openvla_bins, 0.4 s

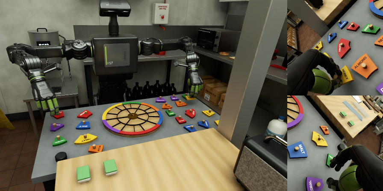R -400 70 802, 1 91 41, 65 30 -70, 22, tips 15 28 124, 24 65 125, 6 65 125, -10 40 66, -21 39 60. L 290 -5 1103, -2 92 39, -13 -39 91, 4, tips 15 -37 124, 24 -55 125, 6 -58 125, -10 -40 63, -21 -39 57. Base. Camera 522, 3 -90 -43

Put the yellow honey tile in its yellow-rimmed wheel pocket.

128 129 128 128 128 128 59 128 128 128 128 128 128 128 128 128 128 128 128 128 128 128 51 125 104 125 171 150 0 128 128 128 128 128 128 128 128 128 128 128 126 128 128 126 128 128 128
